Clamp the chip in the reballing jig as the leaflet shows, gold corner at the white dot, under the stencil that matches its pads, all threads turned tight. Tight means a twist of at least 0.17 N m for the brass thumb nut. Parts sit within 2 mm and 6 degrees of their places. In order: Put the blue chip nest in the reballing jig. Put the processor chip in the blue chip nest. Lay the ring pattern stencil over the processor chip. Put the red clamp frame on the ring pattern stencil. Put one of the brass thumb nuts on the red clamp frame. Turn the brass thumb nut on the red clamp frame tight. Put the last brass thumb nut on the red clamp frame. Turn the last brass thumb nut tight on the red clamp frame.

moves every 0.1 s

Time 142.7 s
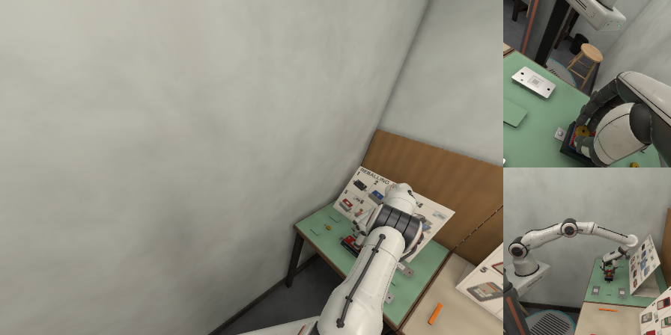C533 R633690369497600496409496458015t522549676i534585678m509585678r486561579l469559572e592595323

R500498499502524500500t499500500i500501500m500501500
R500499499502511500500t500499500
Rt500499500i500502500m500502500
R500499500502492500500t500498500i500502500m500502500
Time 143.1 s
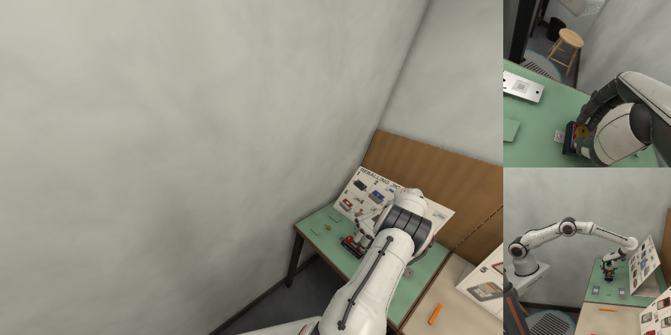C533 R633690369497600498404496473019t521547676i534587678m509587678r486561579l469559572e594591319

R499499500501478500500i500502500m500502500
R499499501500464500500
R498500501500452500500
R498500501499447500500t500499500i500501500r500499502l500499502
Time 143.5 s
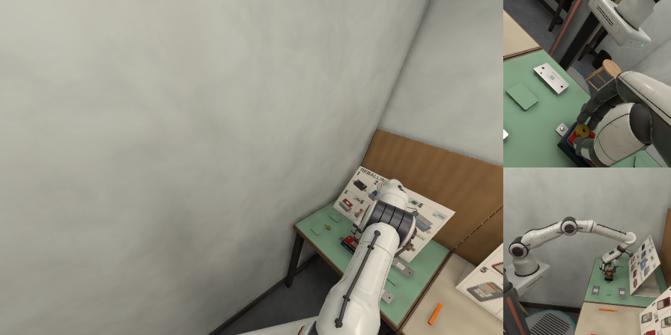C533 R633690369497600499429497429022t521545676i534589678m509589678r486561579l469559572e589593325

R498499500498446499500
R498498500499446499500
R498497499499445499500
R498497499499445498500
